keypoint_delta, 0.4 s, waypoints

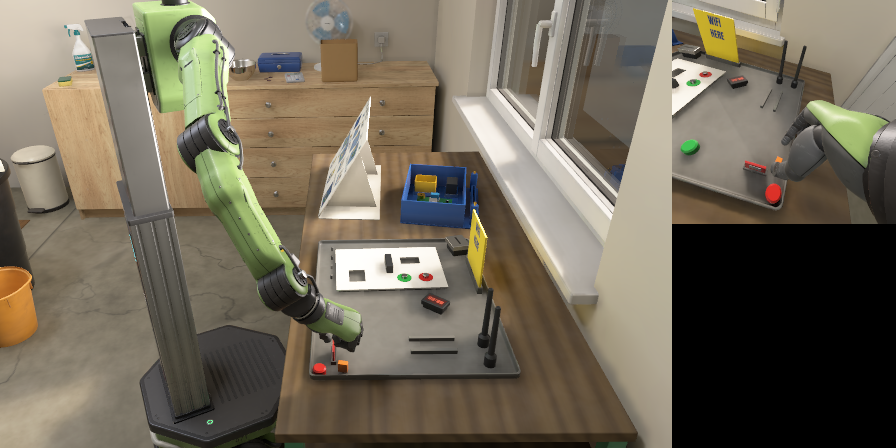R -9 736 830, -5 93 36, 99 9 -9, 19, tips 16 23 124, 15 70 126, 7 43 74, -10 40 66. Base. Camera 825, -1 49 87, 100 2 0

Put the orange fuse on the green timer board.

R491551514527513481534505466t500500500i500500500m500500500r500500500 B500500500
